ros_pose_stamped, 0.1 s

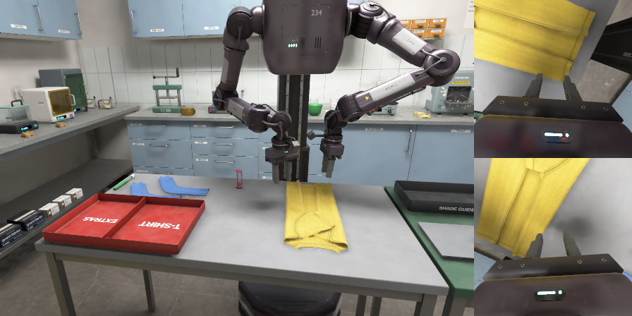R 257 -77 96, 1 5 -100, 49 -87 -4, 41. L 164 104 86, -1 -9 -100, -100 -8 2, 42. Base. Camera 1246 -194 509, -95 -4 -32, -4 100 -2
right_pose: {position: {x: 0.2572, y: -0.0769, z: 0.0965}, orientation: {x: -0.966, y: -0.256, z: -0.010, w: 0.024}}
right_gripper: {position: 0.0413}
left_pose: {position: {x: 0.1645, y: 0.1039, z: 0.0858}, orientation: {x: 0.733, y: -0.679, z: 0.025, w: 0.037}}
left_gripper: {position: 0.0423}
base: {forward: 0.0000, left: 0.0000, turn_left: 0.000}

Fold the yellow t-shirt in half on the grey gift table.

right_pose: {position: {x: 0.2386, y: -0.0672, z: 0.0935}, orientation: {x: -0.948, y: -0.316, z: -0.011, w: 0.028}}
left_pose: {position: {x: 0.1607, y: 0.1037, z: 0.0813}, orientation: {x: 0.721, y: -0.692, z: 0.028, w: 0.037}}
